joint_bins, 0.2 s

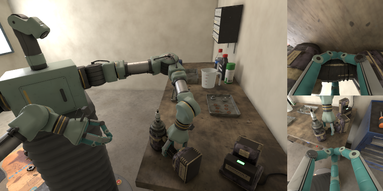R joints 76 15 -80 137 -160 82 -25, 349 150 213, 27 76 -59, 65 -60 -47, 0, tips 0 -10 143, 6 0 143, -5 1 143. L joints 98 70 -122 100 -96 80 34, 395 399 32, -16 -25 -96, 80 54 -27, 20, tips 0 14 143, 6 4 144, -30 -17 146. Torso joints 424. Camera 803 84 596, -79 40 -45, 50 86 -11

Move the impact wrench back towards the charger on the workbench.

128 128 128 129 128 128 128 6 128 122 131 135 132 133 121 132 132 133 131 130 128 133 136 121 10 128 128 128 128 129 126 128 127 128 128
